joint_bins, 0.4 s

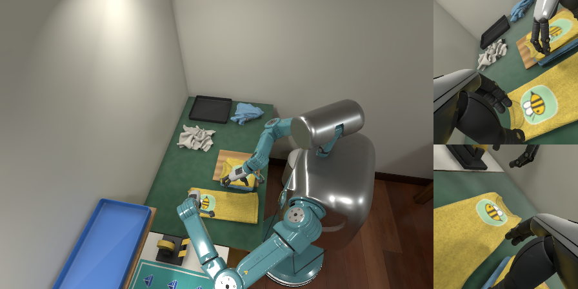R joints 56 17 -78 121 20 -90 61, 381 33 93, 0 0 -100, 89 46 0, 96, tips 15 -10 124, 21 104 125, 4 104 125. L joints 60 59 -53 105 87 -64 -24, 489 238 158, 0 0 -100, -50 87 0, 39, tips 15 -20 124, 21 -74 125, 4 -74 126. Torso joints 298. Base. Camera 164 594 1195, 30 -54 -78, -90 -43 -5

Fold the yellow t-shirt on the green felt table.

116 123 121 114 106 129 142 255 128 127 128 128 128 128 128 128 128 128 128 128 128 128 128 128 104 128 128 128 128 128 128 128 128 128 128 128 128 128
